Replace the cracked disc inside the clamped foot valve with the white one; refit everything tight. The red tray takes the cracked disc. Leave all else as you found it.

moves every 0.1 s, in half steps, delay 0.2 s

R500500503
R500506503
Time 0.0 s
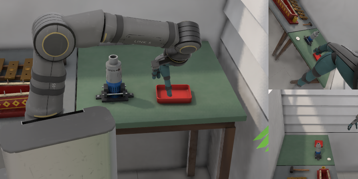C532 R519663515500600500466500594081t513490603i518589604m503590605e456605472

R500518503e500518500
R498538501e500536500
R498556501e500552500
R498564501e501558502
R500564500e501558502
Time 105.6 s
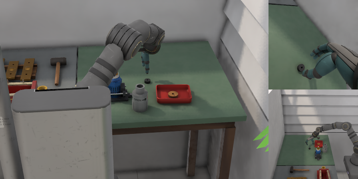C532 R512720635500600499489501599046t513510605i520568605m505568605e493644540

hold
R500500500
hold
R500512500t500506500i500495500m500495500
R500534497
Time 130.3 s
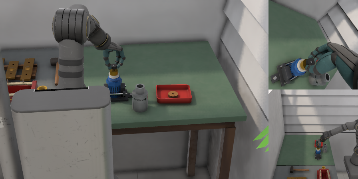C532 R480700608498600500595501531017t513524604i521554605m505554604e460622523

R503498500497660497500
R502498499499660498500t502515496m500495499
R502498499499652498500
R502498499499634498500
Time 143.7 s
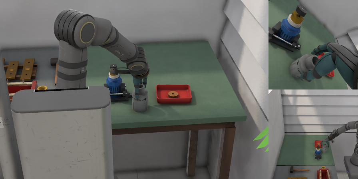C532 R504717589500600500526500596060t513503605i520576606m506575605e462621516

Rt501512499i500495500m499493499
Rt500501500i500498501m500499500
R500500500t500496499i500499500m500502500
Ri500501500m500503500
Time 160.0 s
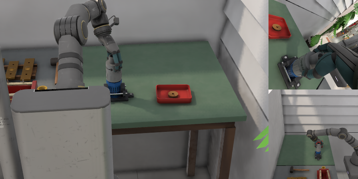C532 R480699608500600500547500412049t513508605i520570605m505570605e453641554

Rt500499500i500501500m500500501
R500500500500496500500m500501500
R502500499500494500500t500499500i500501500m500501500
R500500500500474500500t500498500i500502500m500502500
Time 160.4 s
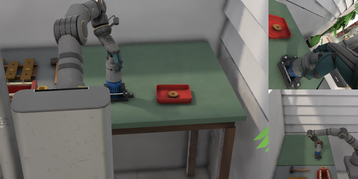C532 R480699608500600500548500412052t513506605i521571605m505571606e453640553

R502498499500446500500t500497500i500503500m500503500
R501498502500410500500t500495500i500505500m500505500
R503498500500380500500t500497500i500503500m500503500
R501498502500360500500i499501500
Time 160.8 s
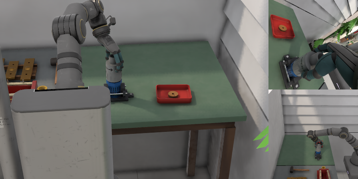C532 R480699608500600500567500426058t513504605i521574605m505574605e451637549

R500498500500350500500t499501500
R498498501500346500500
R497500500502346499500
R497500500502346499500
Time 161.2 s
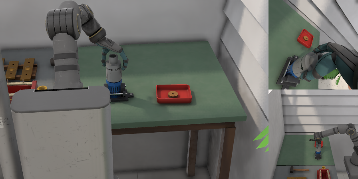C532 R481699608499600500600501494061t513502605i520576605m505576606e452626533

R497500500500348500500
R497500500500362500500
R500500500502382499500
R501498502503402500500
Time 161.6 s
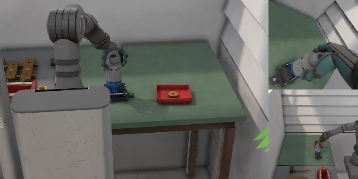C532 R480700608499600499565502576060t512503605i520576605m505576606e456620517

R504498502503414500500
R504498502502420499500
R504498502502420499500
R503498503502418499500
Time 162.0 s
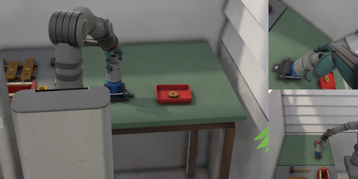C532 R480700608499600499523501597060t512503605i520576605m505576606e458620513

R501498504503416500500
R499498506503398500500
R498498504503376500500
R498498504501358502500
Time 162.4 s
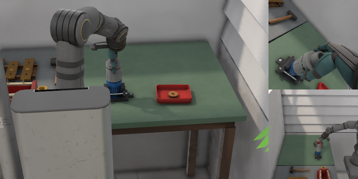C532 R480700608500600498475502597060t512503605i520576605m505576606e459621518

R500498503503348503500
R500498503503344503500
R500500500501344504500
R500500497500344503500
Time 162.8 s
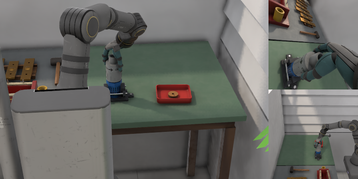C532 R480699608501600500412501548060t512503605i520576605m505576606e465626533

R500500497498346501500
R500500497498358501500
R502498499498376501500
R500498500498414501500
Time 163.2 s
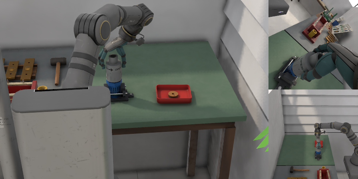C532 R480700608500600500405500468060t512503605i520576605m505576606e470638549

R500498500500452500500
R500500500500480500500
hold
hold
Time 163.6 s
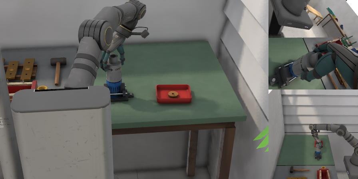C532 R480699608500600500419500442060t512503605i520576605m505576606e471644554

hold
Rt500504500i500495500m500496500
Ri500494500m500495500
Rt500504500m500495500
Rt500504500i500495500m500495500
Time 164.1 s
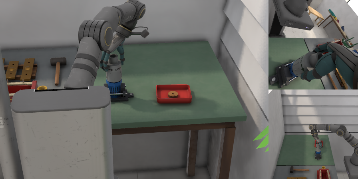C532 R480699608500600500419500442054t512505605i520571605m505572606e471644554

R500498500t500499500i501500500m500495500
Rt500502500i500499500m500499499
Rt501513500i499494500m500495499
Rt502523497i499489499m500490498
R500500500500512500500t502527495i499486498m500487497
R500500500500540500500
R500500500500576500500t502527495i499485498m499486497
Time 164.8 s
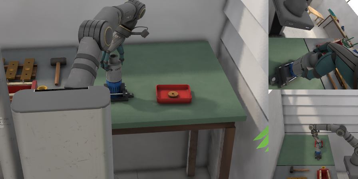C532 R480699608500600500418500443049t513508605i520570605m506569605e471644554

R500498500500612500500e490442444
R500498500500636500500
R501498502500650500500
R501498502500654500500
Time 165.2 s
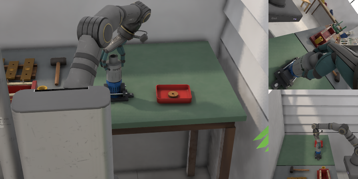C532 R480700608500600500400500500048t512508605i520569605m505569605e470636547

R501498502501656502500
R500500500500656500500
R502500499500656500500
R502500499500648500500
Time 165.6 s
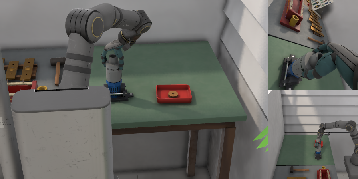C532 R480700608500600499434501575048t512508605i520569605m505568605e464625531

R502500499502626499500
R502500499502604499500
R502500499502588499500
R500500500502582499500
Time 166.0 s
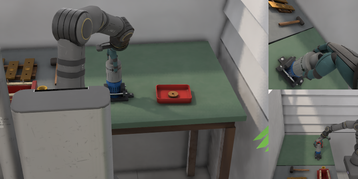C532 R480700608500600499491501600048t511508605i520569605m505569605e459620517

R500500500502580499500
R498500501500578500500t504526495i498485498m500486497
R500500500499578498500
R501500502499590498500
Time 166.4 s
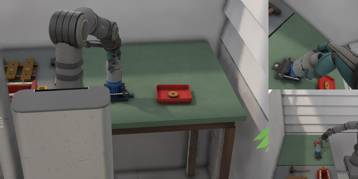C532 R480700608499600500535500594048t511509605i520570605m505570605e458620513

R501498502499608496500
R501498502499628496500
R501498502499644496500
R501498502499652496500
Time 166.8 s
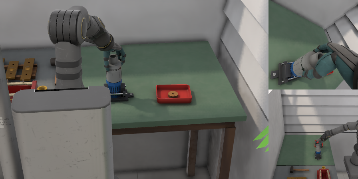C532 R480700608498600500584501554048t512509605i520570605m505570605e456621518

R501498502497656497500
R501500502497658497500
R500500500497658497500
R500500500497650500500
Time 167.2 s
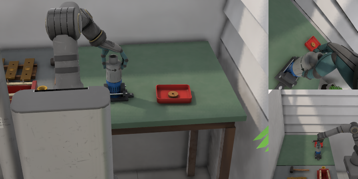C532 R480700608499600501599501483048t512508605i520569605m505569605e451627535

R500500500497634500500
R500498500497608500500
R500498500497568500500
hold
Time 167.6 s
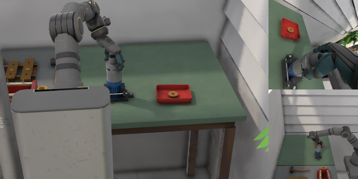C532 R480700608500600501555500417048t513508605i520569605m505569605e451638551

hold
hold
hold
hold
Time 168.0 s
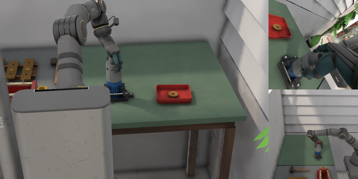C532 R480700608500600500547500412048t513508605i520569605m505569605e452641553

hold
R501498502
hold
R501496502
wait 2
Rt502516498i499491499m500492498
R501498502500498500500t500503500i500498500m500499500
R501498502500496500500t500499500i500501500m500501500
R501498502500488500500t500499500i500501500m500501500
R501498502500464500500t500498500i500502500m500502500
R500498500500434500500t500498500i500502500m500502500
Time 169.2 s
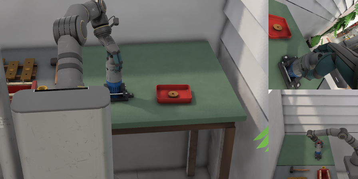C532 R480700608500600500550500414053t512506605i520572605m505571605e452640553

R500498500500398500500t500494500i500506500m500506500
R500498500500370500500t500496500i500504500
R500498500500354500500t500498500i500502500m501502500
R500498500500346500500t500501500
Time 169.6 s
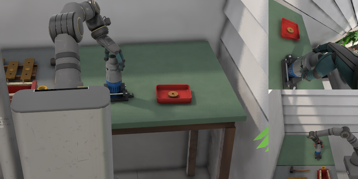C532 R481700608500600500583500444062t512502605i520576605m505576606e450633545

R500498500500346500500
R498500501500346500500
R497500500500348500500
R497500500500352500500
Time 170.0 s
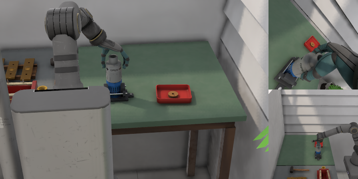C532 R481699608499600500597501524061t512502605i520576605m506576606e453623527

R499500498502368499500
R501498502503390500500
R503498503503408500500
R503498503503418500500
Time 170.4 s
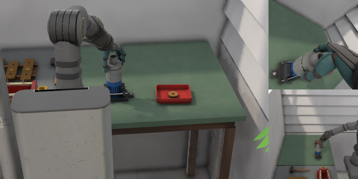C532 R480700608499600499555501584061t512503605i520576605m506576606e457620515

R504498502502420499500
R504498502502420499500
R503498503502418499500
R499498506503410500500
